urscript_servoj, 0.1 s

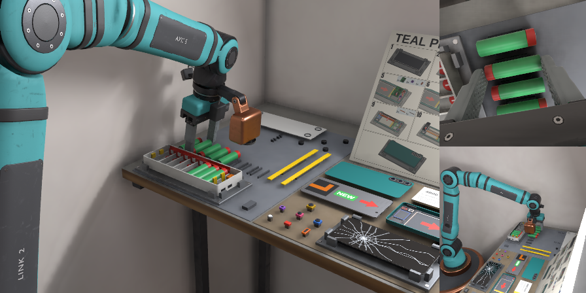R joints 21 10 102 13 65 99, 725 -204 830, 12 17 -98, 82 -58 0, 64. Camera -405 -367 1337, 90 10 -41, 10 -100 -2
servoj([0.3637, 0.1831, 1.7732, 0.2269, 1.1346, 1.7326])
rq_move(107)

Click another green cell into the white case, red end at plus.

servoj([0.3697, 0.1584, 1.7258, 0.2153, 1.2082, 1.6568])
rq_move(126)
